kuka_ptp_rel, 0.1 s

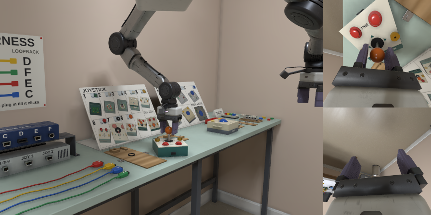R joints 59 -6 -88 50 62 -74 59, 537 87 247, 0 0 -100, 0 100 0, 94. L joints -45 33 -23 111 6 -57 95, 43 280 94, 0 0 -100, -85 53 0, 43. Torso joints 736. Base. Camera -45 -825 362, 5 99 -15, 100 -5 1

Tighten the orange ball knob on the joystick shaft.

R: PTP_REL {A1 0.01, A2 -0.10, A3 0.02, A4 -0.14, A5 0.01, A6 0.03, A7 -0.04}
L: PTP_REL {A1 -0.72, A2 -2.06, A3 2.27, A4 0.01, A5 0.44, A6 -0.20, A7 3.16}
L: GRIP(27.6)
